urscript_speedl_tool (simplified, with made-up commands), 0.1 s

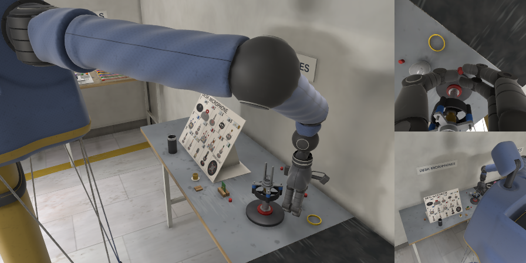R 312 710 816, 0 100 0, -55 0 -84, 2, tips 0 -14 158, 15 13 160, -15 8 158. Base. Camera 797, -1 45 89, 100 3 0

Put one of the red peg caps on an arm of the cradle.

speedl(in_tool([-0.049, 0.024, -0.220, 0.00, 0.00, 0.00]), a=5)
rq_move(255)
set_thumb([0.000, 0.000, 0.000])
set_index([0.000, 0.000, 0.000])
set_middle([0.000, 0.000, 0.000])
set_base([0.000, 0.000, 0.00])
